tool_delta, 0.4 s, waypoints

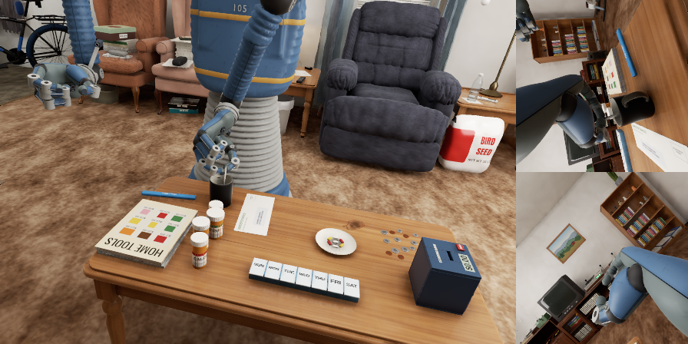R -475 287 913, 65 10 -75, -73 -18 -66, 20, tips 29 43 176, 31 107 178, 11 70 120, -18 65 107. L -63 534 985, 48 47 -74, 84 0 54, 0, tips 30 -61 176, 34 -85 178, 11 -72 101, -19 -69 90. Camera 671, 4 47 88, 100 -8 0

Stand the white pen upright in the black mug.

R500500499500500500501t500500500i500500500m500500501r499500500 L506500503500501500500t501495497i500505498m500500500r500500500
